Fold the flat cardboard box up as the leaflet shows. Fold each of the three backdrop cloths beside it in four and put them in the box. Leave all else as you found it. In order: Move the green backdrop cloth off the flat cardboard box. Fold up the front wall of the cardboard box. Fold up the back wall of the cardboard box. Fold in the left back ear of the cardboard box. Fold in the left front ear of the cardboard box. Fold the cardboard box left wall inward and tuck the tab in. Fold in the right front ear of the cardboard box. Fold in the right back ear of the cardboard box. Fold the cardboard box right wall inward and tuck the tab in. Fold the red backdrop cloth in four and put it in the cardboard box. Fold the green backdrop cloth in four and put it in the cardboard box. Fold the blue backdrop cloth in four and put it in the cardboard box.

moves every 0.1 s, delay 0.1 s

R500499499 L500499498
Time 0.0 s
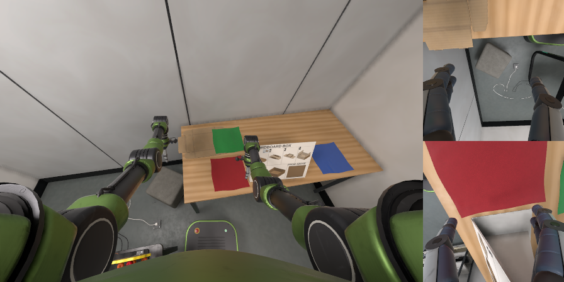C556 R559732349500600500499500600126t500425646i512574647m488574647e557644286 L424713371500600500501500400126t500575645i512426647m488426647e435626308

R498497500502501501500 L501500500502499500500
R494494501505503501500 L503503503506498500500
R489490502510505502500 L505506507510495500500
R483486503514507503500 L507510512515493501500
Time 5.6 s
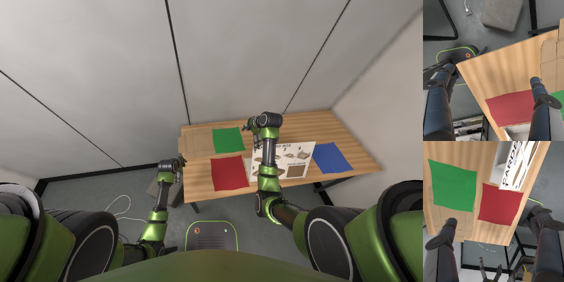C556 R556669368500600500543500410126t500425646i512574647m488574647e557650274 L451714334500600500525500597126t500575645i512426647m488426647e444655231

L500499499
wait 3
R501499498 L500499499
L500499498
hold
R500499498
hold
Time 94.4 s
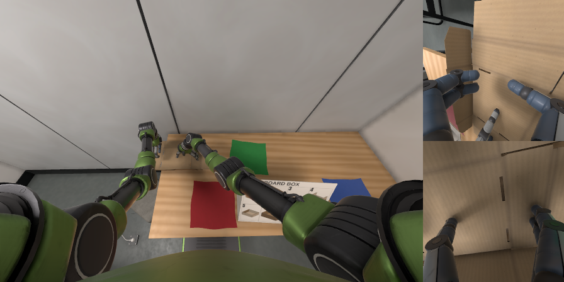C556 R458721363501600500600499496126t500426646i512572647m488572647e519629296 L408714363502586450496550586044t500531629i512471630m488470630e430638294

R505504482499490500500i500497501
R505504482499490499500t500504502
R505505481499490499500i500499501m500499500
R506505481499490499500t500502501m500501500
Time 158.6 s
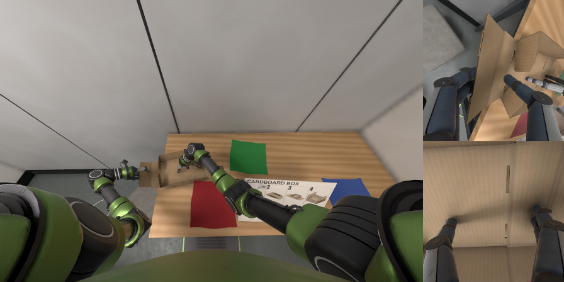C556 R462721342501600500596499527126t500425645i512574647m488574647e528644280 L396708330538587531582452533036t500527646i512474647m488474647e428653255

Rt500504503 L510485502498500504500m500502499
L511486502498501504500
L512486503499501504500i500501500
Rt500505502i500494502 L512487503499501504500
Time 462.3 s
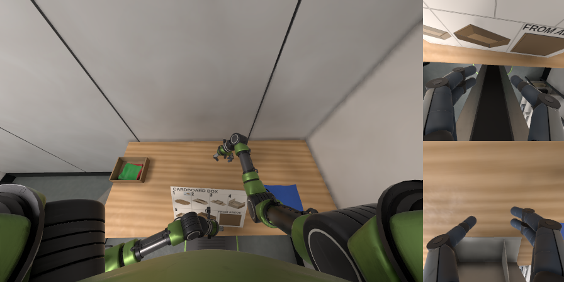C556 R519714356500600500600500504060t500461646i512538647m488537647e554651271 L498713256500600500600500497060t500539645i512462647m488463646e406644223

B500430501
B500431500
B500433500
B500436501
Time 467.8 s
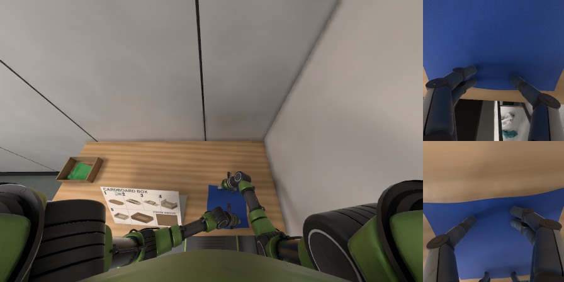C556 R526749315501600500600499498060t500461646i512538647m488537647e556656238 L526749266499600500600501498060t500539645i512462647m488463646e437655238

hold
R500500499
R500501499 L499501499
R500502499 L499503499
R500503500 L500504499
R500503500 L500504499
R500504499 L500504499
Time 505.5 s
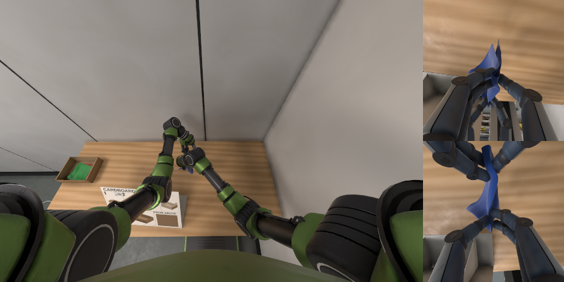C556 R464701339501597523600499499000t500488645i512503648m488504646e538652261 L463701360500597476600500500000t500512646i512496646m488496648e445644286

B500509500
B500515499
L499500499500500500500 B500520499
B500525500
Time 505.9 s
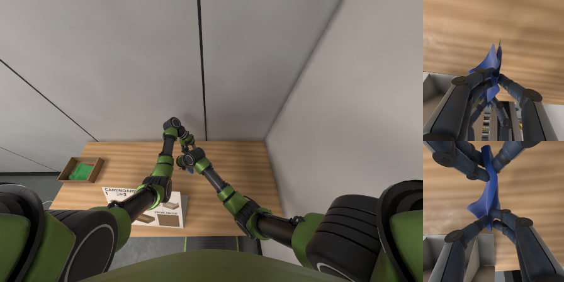C556 R463701338501597523600499499000t500488645i512503648m488504646e537652260 L463701360499597476600501500000t500512646i512496646m488496648e444644286

B500530500
L500499499 B500535499
B500540499
B500544499
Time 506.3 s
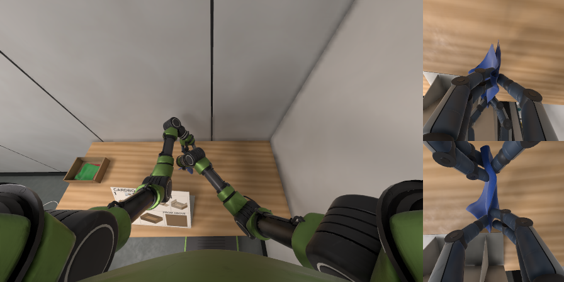C556 R463701338501597523600499499000t500488645i512503648m488504646e535652260 L463701360499597476600501500000t500512646i512496646m488496648e442644286

B500548499
B501552499
B501555498
B500558498
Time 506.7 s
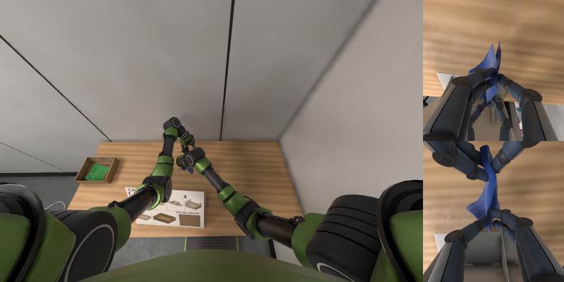C556 R463701339501597523600499499000t500488645i512503648m488504646e534652261 L463701360499597476600501500000t500512646i512496646m488496648e442644287

B500561499
R500499498 B500563499
B500565498
B500566498
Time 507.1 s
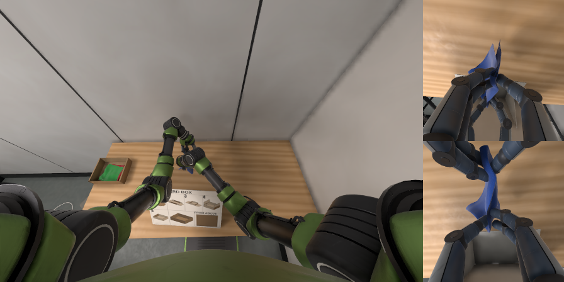C556 R463701338501597523600499499000t500488645i512503648m488504646e534652260 L463701360499597476600501500000t500512646i512496646m488496648e441644286

B501567499
B500568499
B500568498
B500567498
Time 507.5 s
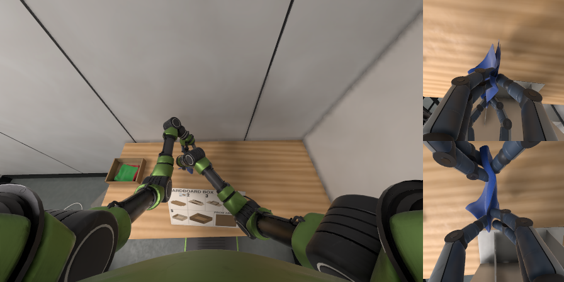C556 R463701338501597523600499499000t500488645i512503648m488504646e534652260 L463701360499597476600501500000t500512646i512496646m488496648e442644286

B501566499
B500566499
B500564498
B500561498
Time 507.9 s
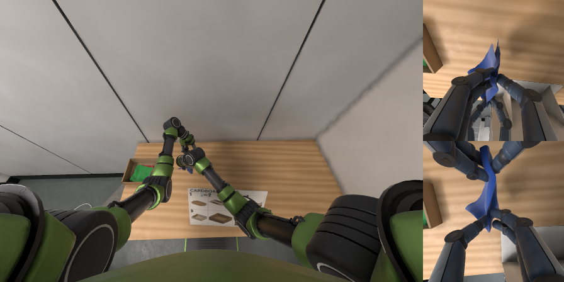C556 R464701339501597523600499499000t500488645i512503648m488504646e538652261 L463701360499597476600501500000t500512646i512496646m488496648e445644286

B501559499
B500556499
B500553499
B500549499
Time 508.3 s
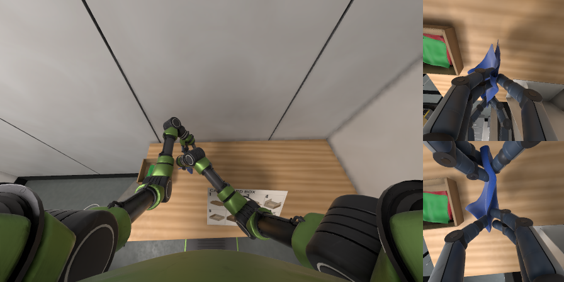C556 R464701339501597523600499499000t500488645i512503648m488504646e536652260 L464701360500597476600500500000t500512646i512496646m488496648e443644286

B501545499
B500541499
B500537499
B500532499
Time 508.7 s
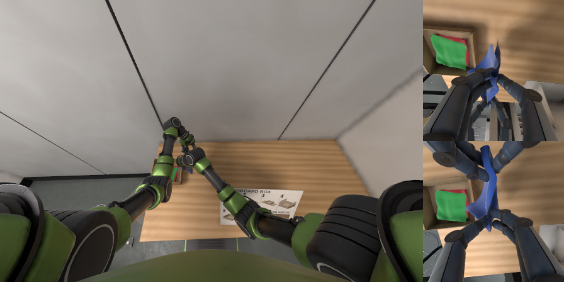C556 R464701339501597523600499499000t500488645i512503648m488504646e537652260 L464701360500597476600500500000t500512646i512496646m488496648e444644286

B500527499
B500521499
B500516500
B500511500
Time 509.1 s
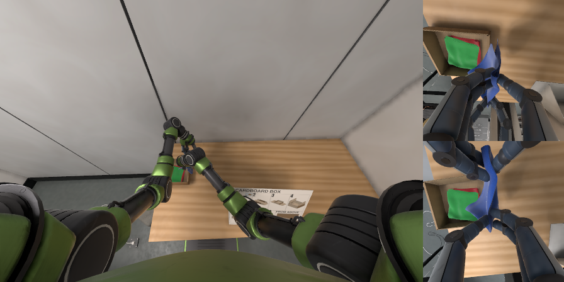C556 R464701339501597523600499499000t500488645i512503648m488504646e539652260 L464701360500597476600500500000t500512646i512496646m488496648e446644286

B500506500
hold
hold
hold
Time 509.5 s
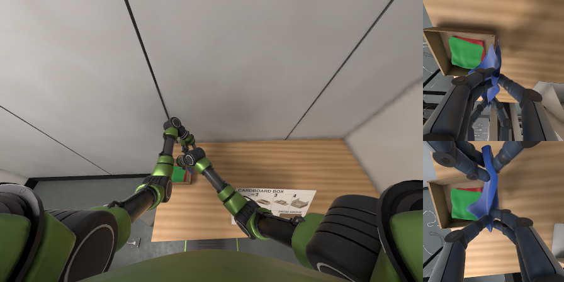C556 R464701339501597523600499499000t500488645i512503648m488504646e539652260 L464701360499597476600501500000t500512646i512496646m488496648e446644286

hold
hold
R500499499 L500499499
hold
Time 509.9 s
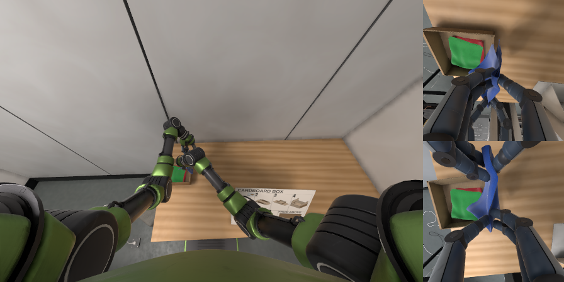C556 R464701339501597523600499499000t500488645i512503648m488504646e538652261 L463701360499597476600501500000t500512646i512496646m488496648e445644286

hold
hold
R496500498 L496500498
R490500497500499500500 L490501497
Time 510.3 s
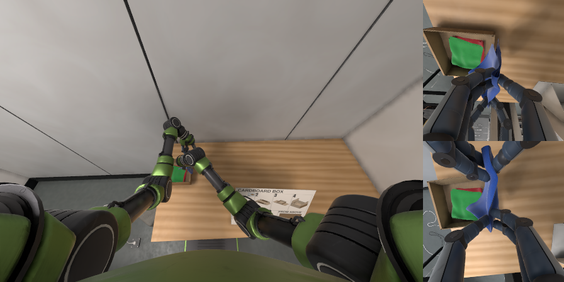C556 R464701339501597523600499499000t500488645i512503648m488504646e538652261 L463701360499597476600501500000t500512646i512496646m488496648e445644286

R481501496 L480502496500499500500
R474502496500498501500t500510496i500490495m500493497 L473502495
R470502495500498501500t500507498i500492497m500496498 L469502495501498499500
R468501495500498501500t500505498i500493497 L468502495
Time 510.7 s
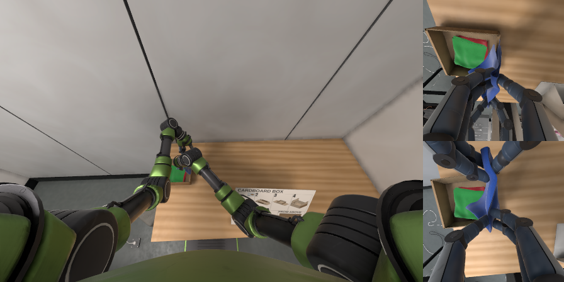C556 R457702338501597523600499501000t500488645i512503648m488504646e534651263 L457702359500597476600500501000t500512646i512496646m488497648e442645285

R468501495 L468502495t500491497i500505498m500510496
R467501495 L467503495500499500500t500494498i500503499m500507497
R467502495500499500500t500506498 L467503494
R468502494 L468502494
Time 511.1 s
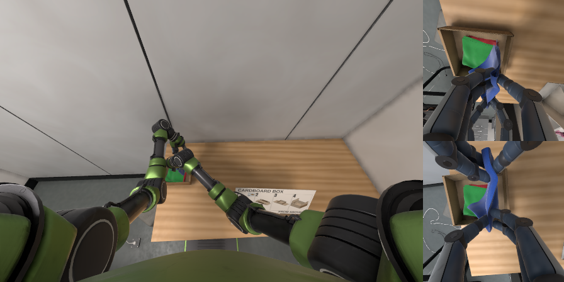C556 R447703337500597523600500502000t500487645i512503648m488504646e528648266 L446703357501597477600499502000t500513646i512495646m488496648e439645284

R473501495 L473502495500499501500
R479501495500499501500 L479501496
R488500497 L487500497
hold
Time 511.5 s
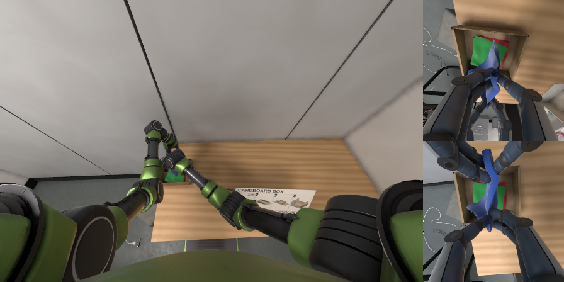C556 R438704335500597523600499503000t500487646i512503648m488504646e523646268 L438704356501597477600500503000t500513646i512495647m488496648e437645284

L499499499
hold
hold
hold
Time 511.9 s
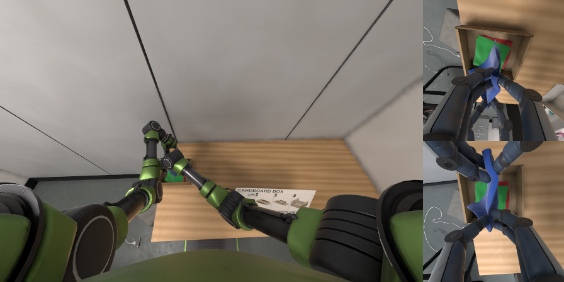C556 R437703335499597523600500503000t500487646i512503648m488504646e522646268 L436704356501597477600500503000t500513646i512495647m488496648e436645284

hold
L502498499
hold
R502499498
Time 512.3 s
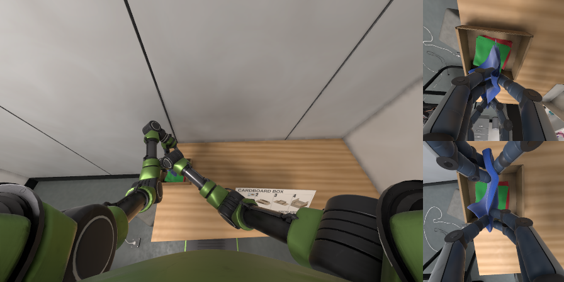C556 R437703335499597523600500503000t500487646i512503648m488504646e522646268 L436703356501597477600500503000t500513646i512495647m488496648e436645284

hold
hold
hold
hold
hold
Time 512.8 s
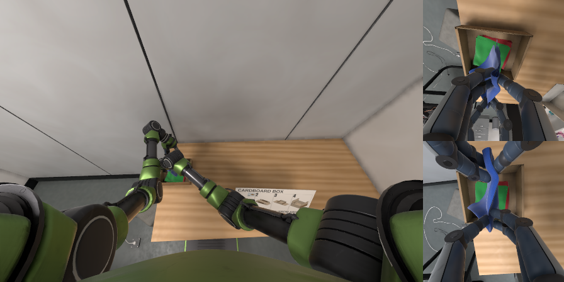C556 R437703335499597523600500503000t500487646i512503648m488504646e523646268 L436703356501597477600500503000t500513646i512495647m488496648e436645284

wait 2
R501502499 L501502499
R501509499e499508501 L501509499e499508502
R501518499e499517501 L501518499e499517502
R501526499e499525501 L501525499e499524502
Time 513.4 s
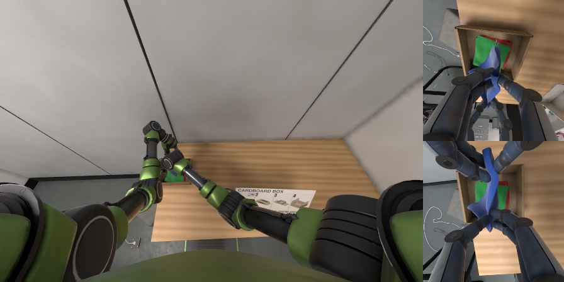C556 R437704335499597523600500503000t500487646i512503648m488504646e522647268 L436704356501597477600500503000t500513646i512495647m488496648e436646284

R500528499e499527501 L501528499e499527502
R500526499e499527501 L501526499e499527502
R501519499e499523501 L501519499e499523502
R501510499
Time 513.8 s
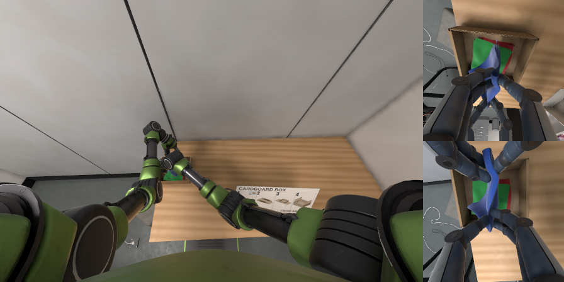C556 R437704335499597523600500503000t500487646i512503648m488504646e522647268 L436704356501597476600500503000t500513646i512495647m488496648e436646284

hold
hold
hold
hold
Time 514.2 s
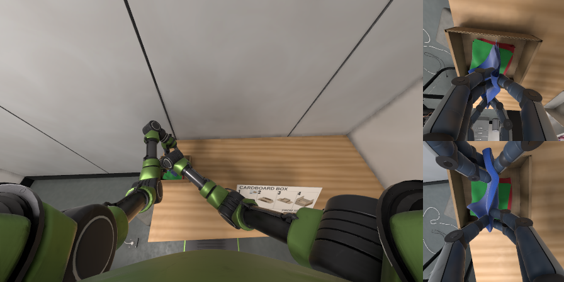C556 R437704335499597523600500503000t500487646i512503648m488504646e522646268 L436703356501597477600500503000t500513646i512495647m488496648e436645284

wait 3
R498500498 L497500499
R494500498500500501500 L493501499
R488501498500500502500 L488501499500500501500
R484502499501500504500 L484502499
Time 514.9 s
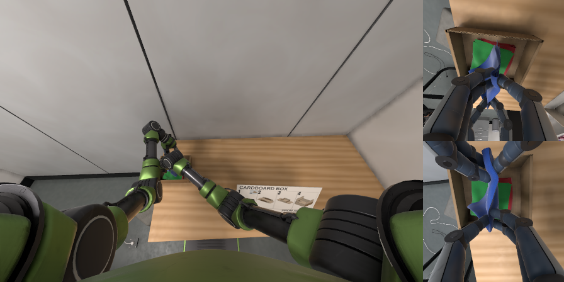C556 R436704335499597523600500503000t500487646i512503648m488504646e521645269 L435704356501597477600500503000t500513646i512495647m488496648e435645284

R481502499501500505500 L481502499500500502500
R480502498500500506500 L479502499500500503500
R480502498500500507500 L479502499500500505500
R479503498500500509500 L479502499500500506500
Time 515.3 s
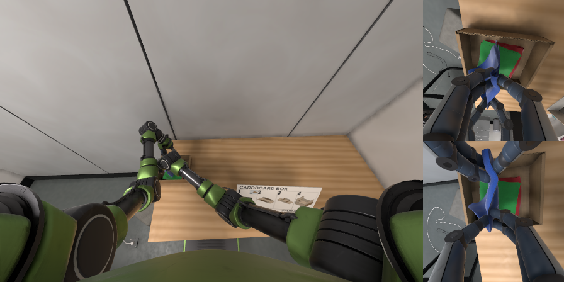C556 R431705335495597523600505503000t500487646i512503648m488504646e519644269 L430705356499597476600502503000t500513646i512495647m488496648e434644285

R479503498500500511500 L479502498500500508500
R480502498500500512500 L480502498500500508500
R483501498500500511500 L482502499500500508500
R487501498500500509500 L486501499500500507500
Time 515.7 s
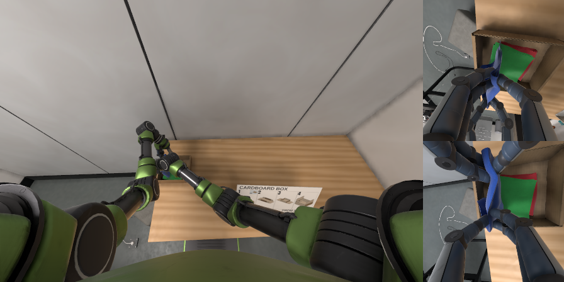C556 R423706335483596523599517503000t500487646i512503648m488504646e518643270 L422706356491597476599510503000t500513646i512495647m488496648e433644285

R492500499500500506500 L492500499
hold
hold
hold
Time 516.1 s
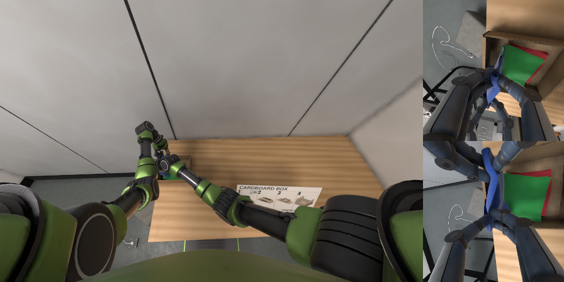C556 R420706335477595523597523503000t500487646i512503648m488504646e517643270 L419706356486596476599515503000t500513646i512495647m488496648e433644285

hold
L501499499
R502500498 L502500499
R505502498 L505502499
R508506499 L509506499
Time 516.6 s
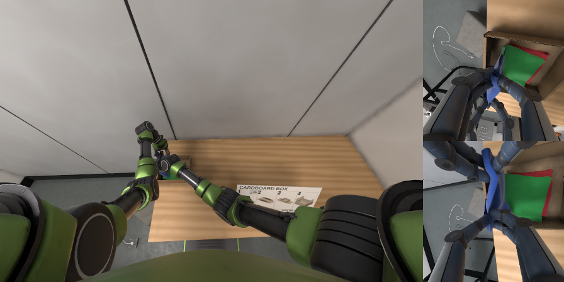C556 R420706335477595523597523503000t500487646i512503648m488504646e517643270 L419706356486596476599515503000t500513646i512495647m488496648e433644285

R513509499 L513509499
R515511499 L516511500
R517512499 L517513500
R518513499500500499500 L517513500
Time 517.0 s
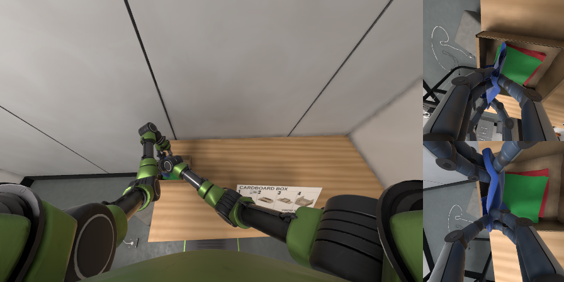C556 R424710335477595523597523503000t500487646i512503648m488504646e520644269 L423710356486596476599515503000t500513646i512495647m488496648e434644285

R518514500 L517513499500500499500
R517514500500500498500 L518513499
R517514499 L518513500501500499500
R515511499 L515511500
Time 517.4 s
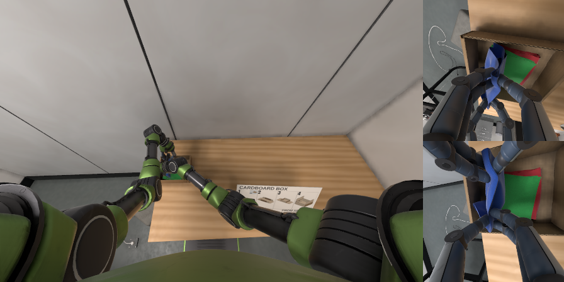C556 R429715335478595523598522503000t500487646i512503648m488504646e523646268 L428715356487596476599514503000t500513646i512495647m488496648e436644285

R510507499500500499500
L505502499
hold
hold
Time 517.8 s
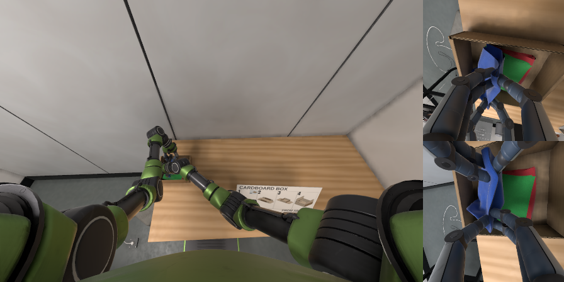C556 R431717335479595523598521503000t500487646i512503648m488504646e524646268 L430717356487596476599514503000t500513646i512495647m488496648e436644285

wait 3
R504500499 L504501499500500499500
R508502499500499498500 L507503499
R513505499500499497500 L512505500500499498500
R516507499501499495500 L516507500500499497500
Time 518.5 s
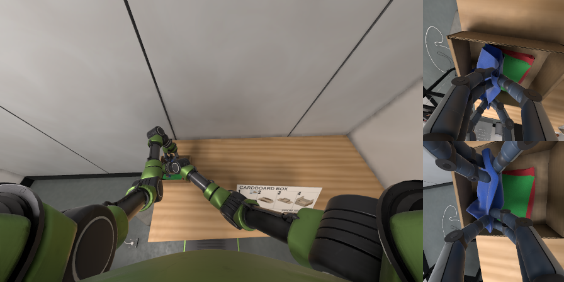C556 R432717335480595523598520503000t500487646i512503648m488504646e524646268 L431717356488596476599513503000t500513646i512495647m488496648e437644285

R518509499501499494500 L518509500500499495500
R519510500501499493500 L519510500500499495500
R518511500500499492500 L518511499501499494500
R518512500500499491500 L518512499501499494500
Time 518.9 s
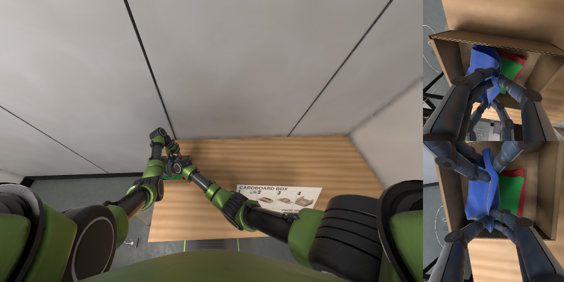C556 R437720335485596523599514504000t500487646i512503648m488504646e526647267 L436720356492597476600509504000t500513646i512495647m488496648e437644286

R517513499500499490500 L517513499501498493500
R517513499501498489500 L516513500501498492500
R516513500501498488500 L515513500501498491500
R516514499501498487500 L514513500501498491500
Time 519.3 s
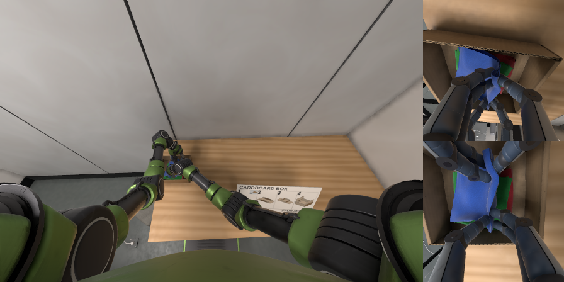C556 R444725336497597524600502506000t500487646i512503648m488504646e525647268 L442725356501597477600500506000t500513646i512495647m488496648e437643287

R513512499501498488500 L512512499501498492500
R510510499501498490500 L509510499501498494500
R506505499
L503502499500499498500
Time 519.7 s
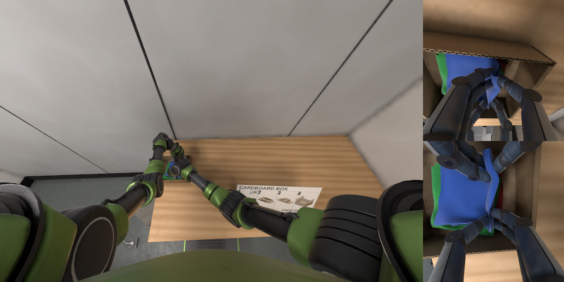C556 R448729336507597524599490508000t500487646i512503648m488504646e523645269 L446729356509597477599493507000t500513646i512495647m488496648e437642289

R503500499500500498500
R502500499500500499500
hold
hold
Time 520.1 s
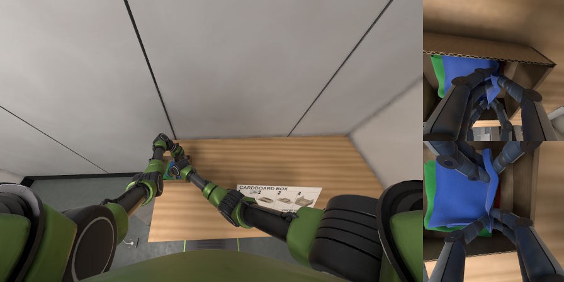C556 R449730336511596525599487508000t500487646i512503648m488504646e522645270 L446730356511597477599491508000t500513646i512495647m488496648e436641290

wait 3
Rt500505498i500495497m500498499 Lt500494498i500502499m500506497
Rt500502499i500502499m500503500 Lt500498498i500497499m500499498
Rt500498500i500509499m500508500 Lt500502499i500492500m500491499
Rt500496500i500511499m500509500 Lt500504500i500491500m500489499
Rt500495500i500510499m500508500 Li500492501m500490500
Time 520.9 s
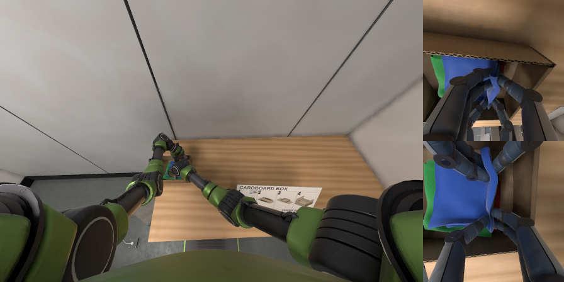C556 R448730336511596525599487508004t500487645i512507647m488509646e522645270 L446730357511597477599491508004t500513645i512491646m488493647e436641290

Rt500497500i500506500 Lm500494500
Rt500499500 Li500498500
hold
R502498499500500498500 L502499499500500499500
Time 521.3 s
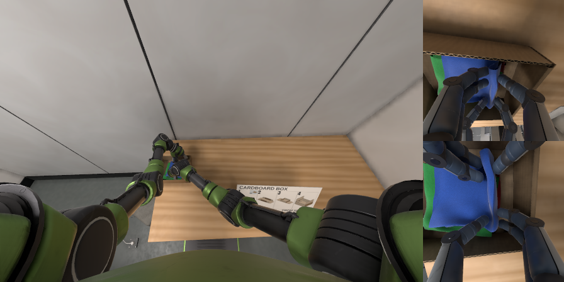C556 R448730336511596525599487508014t500484645i512515646m488515647e522645270 L446730356511597477599491508014t500516646i512485647m488485647e436641290

R503498499501500494500 L504499499501500496500
R504498499501500490500 L505498499501500493500
R505498499501500488500 L505498499501500491500
R505498499501500487500 L505498499501500490500
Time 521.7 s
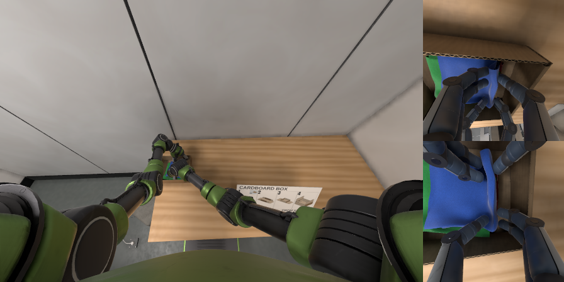C556 R450729336519595525597479508015t500484645i512515646m488515647e519643271 L448729357517596478598485508015t500516646i512485647m488485647e435641290

R506498499501500487500 L505498499501500490500
R506498499501500487500 L506498499501500490500
R506498499501500487500 L507498499501500490500
R505496499501500490500 L506496499500500492500
